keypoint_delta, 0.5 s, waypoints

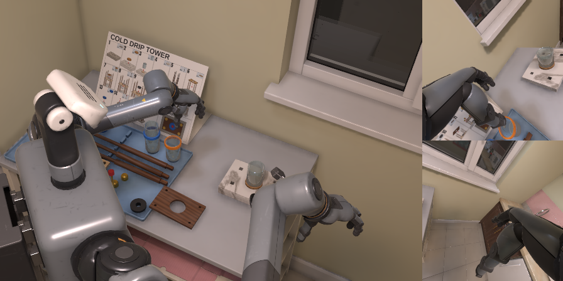R 285 1036 733, 0 100 0, 92 0 40, 96, tips 17 -13 122, 29 106 123, 6 107 125, -18 107 121. L -31 1310 1353, 1 100 1, -78 1 -63, 72, tips 17 -2 124, 28 -90 125, 6 -91 125, -13 -40 67. Base. Camera 2315, 2 72 69, 100 -3 0

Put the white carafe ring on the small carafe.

R500500500 L333557580513499480487500518t500500500i500500500m500500500r500500500 B500500500
